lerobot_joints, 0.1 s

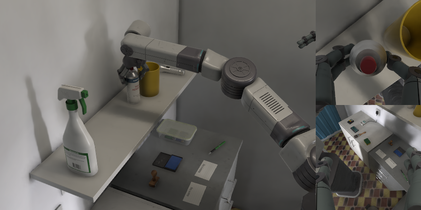R joints 80 41 -32 111 123 -89 74, 430 -70 256, -10 80 -60, 99 12 -1, 126, tips 0 -75 146, 12 74 147, -12 74 147. L joints 113 6 102 45 79 81 -136, 717 557 111, 35 3 -94, 9 -100 0, 45, tips 0 32 145, 12 -30 146, -12 -31 146. Torso joints 433. Camera -444 863 753, 79 -28 -54, -34 -94 -1
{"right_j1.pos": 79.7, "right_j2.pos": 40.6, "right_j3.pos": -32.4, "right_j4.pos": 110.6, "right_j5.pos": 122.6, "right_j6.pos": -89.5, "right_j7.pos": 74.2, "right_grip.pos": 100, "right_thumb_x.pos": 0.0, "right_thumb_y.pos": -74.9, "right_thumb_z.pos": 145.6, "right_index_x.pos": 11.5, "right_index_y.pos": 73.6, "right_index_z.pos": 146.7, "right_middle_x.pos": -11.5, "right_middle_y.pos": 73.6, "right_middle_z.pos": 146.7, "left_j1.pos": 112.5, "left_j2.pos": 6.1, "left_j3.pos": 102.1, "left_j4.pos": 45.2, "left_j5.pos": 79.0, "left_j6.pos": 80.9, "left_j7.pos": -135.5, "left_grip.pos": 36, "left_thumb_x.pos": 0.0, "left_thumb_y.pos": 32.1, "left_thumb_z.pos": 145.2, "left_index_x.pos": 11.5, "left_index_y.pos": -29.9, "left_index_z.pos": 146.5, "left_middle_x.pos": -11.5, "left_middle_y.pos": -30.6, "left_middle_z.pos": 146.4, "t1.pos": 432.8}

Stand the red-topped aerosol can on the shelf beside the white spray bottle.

{"right_j1.pos": 79.7, "right_j2.pos": 40.6, "right_j3.pos": -32.4, "right_j4.pos": 110.6, "right_j5.pos": 122.6, "right_j6.pos": -89.4, "right_j7.pos": 74.2, "right_grip.pos": 100, "right_thumb_x.pos": 0.0, "right_thumb_y.pos": -74.9, "right_thumb_z.pos": 145.6, "right_index_x.pos": 11.5, "right_index_y.pos": 73.6, "right_index_z.pos": 146.8, "right_middle_x.pos": -11.5, "right_middle_y.pos": 73.6, "right_middle_z.pos": 146.8, "left_j1.pos": 113.2, "left_j2.pos": 6.8, "left_j3.pos": 101.5, "left_j4.pos": 43.7, "left_j5.pos": 78.8, "left_j6.pos": 81.9, "left_j7.pos": -134.7, "left_grip.pos": 24, "left_thumb_x.pos": 0.0, "left_thumb_y.pos": 16.7, "left_thumb_z.pos": 141.5, "left_index_x.pos": 11.5, "left_index_y.pos": -18.5, "left_index_z.pos": 144.1, "left_middle_x.pos": -11.5, "left_middle_y.pos": -19.5, "left_middle_z.pos": 144.2, "t1.pos": 432.8}
